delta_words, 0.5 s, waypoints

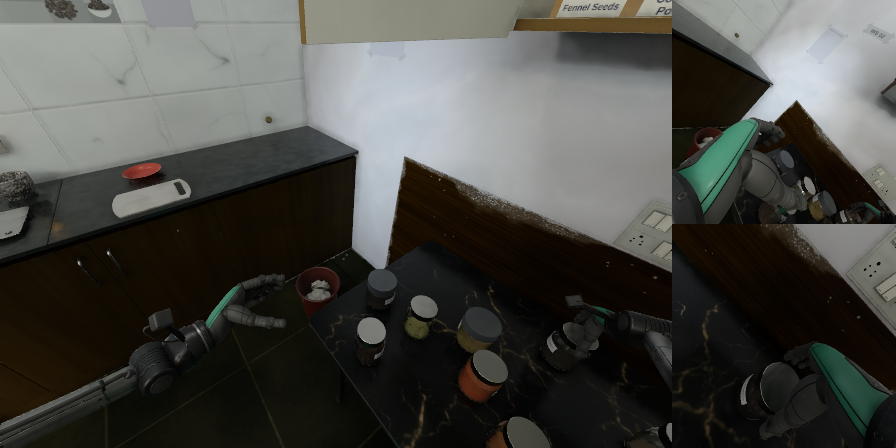R 634 641 345, 0 100 0, 63 0 78, 96, tips 15 -10 124, 21 104 125, 4 104 125, -12 105 122, -28 103 103. L -117 446 317, 97 15 18, 18 0 -98, 91, tips 15 6 124, 21 -99 125, 4 -100 125, -12 -100 122, -28 -99 105. Base. Head 0 36. Camera 1403, 0 62 79, 100 0 0

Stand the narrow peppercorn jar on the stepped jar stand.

R right 0 close 33t500520501i500481501m500482500r500482500l500493503 L right 0 open 1t500501500i500499500m500500500r500501500l500501501 B500500500
